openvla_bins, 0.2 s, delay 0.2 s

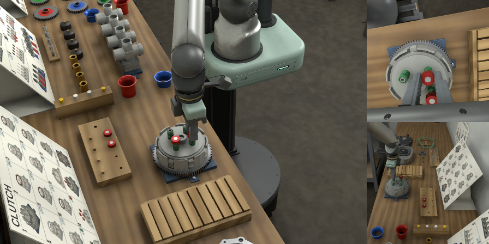R 21 26 1313, 5 73 68, 28 65 -71, 21. Base. Camera 1024, -5 -73 -68

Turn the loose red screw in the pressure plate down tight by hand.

127 128 128 132 194 189 0 128 128 128
